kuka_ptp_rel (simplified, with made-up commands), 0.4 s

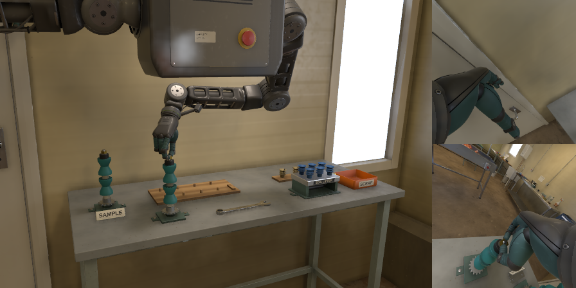R joints 40 25 -82 112 81 -73 -64, 201 49 196, -7 4 -100, -79 61 8, 4, tips 17 33 106, 18 61 108, 6 44 64, -10 41 57. L joints 19 84 13 115 83 -88 24, 456 444 598, 0 0 -100, -100 0 0, 96, tips 15 12 123, 21 -106 124, 4 -106 125, -13 -107 122. Torso joints 564. Base. Camera -863 361 509, 89 -40 -23, -41 -91 1

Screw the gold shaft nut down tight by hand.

R: PTP_REL {A1 -15.49, A2 9.52, A3 4.86, A4 14.31, A5 -37.91, A6 13.73, A7 46.65}
R: GRIP(0.0)
R: SET_middle({middle_x 0.0, middle_y 1.0, middle_z -0.7})
R: SET_ring({ring_x 0.0, ring_y 0.9, ring_z -0.7})
